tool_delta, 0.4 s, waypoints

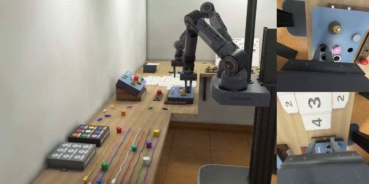R 288 524 2229, 0 100 0, 98 0 -20, 51. L 326 578 2027, 0 100 0, -98 0 20, 16. Base. Camera 640, 0 28 96, 100 2 0

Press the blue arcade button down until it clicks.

R437492490501501499495 L522506460500500499530 B500500500
